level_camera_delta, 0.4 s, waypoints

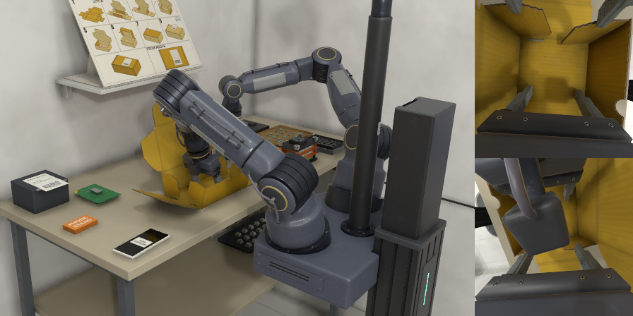R -11 655 1766, -1 100 -1, -74 0 67, 84. L -75 727 1682, 20 95 24, 78 0 -63, 86. Base. Camera 1604, 1 35 94, 100 -2 0

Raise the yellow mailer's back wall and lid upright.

R501511502500499499466 L500514500498499501500 B500500500
